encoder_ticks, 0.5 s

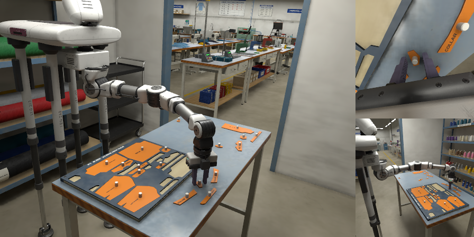R joints -12 93 100 44 81 85 10, 926 -114 19, 0 0 -100, 66 75 0, 34. Torso joints 597. Base. Camera 1305 -954 622, -48 81 -35, 85 53 6
1911,3102,3186,2546,2971,3014,2163,34,597,0,0,2048

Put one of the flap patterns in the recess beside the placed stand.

1911,3102,3186,2546,2971,3014,2163,0,597,0,0,2048
